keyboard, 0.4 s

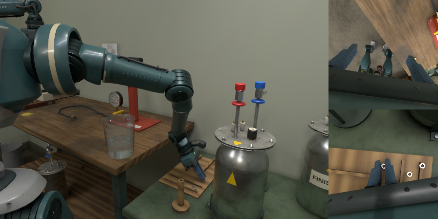R 162 538 800, 52 83 -19, -31 -2 -95, 9. L -548 56 982, 0 100 0, 99 0 11, 110. Base. Camera 1231, 0 29 96, 100 0 0

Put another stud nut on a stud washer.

R> r48 w1 q13 x9
